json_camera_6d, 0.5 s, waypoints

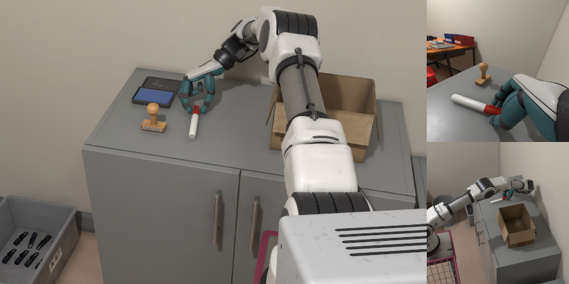R -49 -93 1382, -12 98 18, -99 -12 -2, 21, tips 15 26 124, 24 62 126, 6 62 125, -10 43 56. Camera 1585, 3 -79 -61
{"arm": {"position": [-0.049, -0.093, 1.382], "rotation": [0.000, 0.181, -0.984, -0.993, -0.118, -0.022], "gripper": 0.021, "thumb": [0.015, 0.026, 0.124], "index": [0.024, 0.062, 0.126], "middle": [0.006, 0.062, 0.125], "ring": [-0.010, 0.043, 0.056]}}

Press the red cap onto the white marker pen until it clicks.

{"arm": {"position": [-0.049, -0.093, 1.382], "rotation": [0.000, 0.181, -0.984, -0.993, -0.117, -0.021], "gripper": 0.044, "thumb": [0.015, 0.017, 0.124], "index": [0.024, 0.077, 0.125], "middle": [0.006, 0.076, 0.125], "ring": [-0.010, 0.041, 0.065]}}
